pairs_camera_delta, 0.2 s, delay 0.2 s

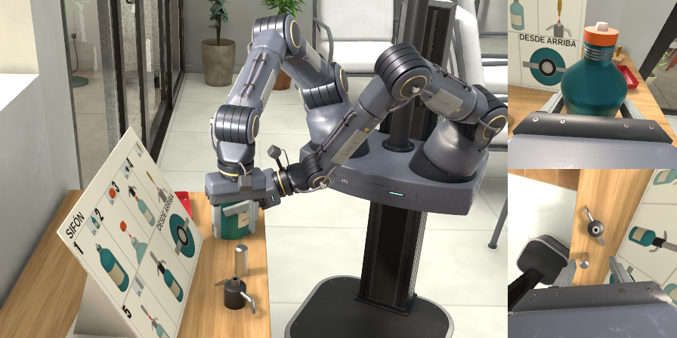R -38 119 1213, -2 90 43, -95 12 -29, 62. L -59 76 1444, -94 32 12, -4 -43 90, 89. Base. Camera 773, 3 -90 -43

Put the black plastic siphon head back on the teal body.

R: position x=+1 y=+82 z=-18 rotation rx=+0.4 ry=-16.2 rz=-7.4 | L: position x=+0 y=+3 z=+1 rotation rx=-0.1 ry=+0.1 rz=-0.4 grip=-11 | base forward=+0 left=+0 turn_left=+0.0
